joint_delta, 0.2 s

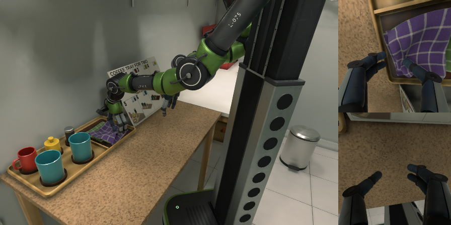R joints 1 -44 124 24 -57 114, 223 -218 102, 1 -22 -98, -61 -77 17, 55, tips 0 -37 145, 12 35 146, -12 35 146. L joints -43 24 53 8 -47 164, 471 -152 49, -10 14 -98, 56 -81 -17, 36, tips 0 27 145, 12 -26 147, -12 -26 146. Torso joints 785. Base. Camera 451 692 592, -22 -85 -47, -97 22 5

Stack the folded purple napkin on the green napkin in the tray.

R500500500500501500501t500500500i500500500m500500500 L499492514499493502501t500500500i500499500m500500500 B500500500
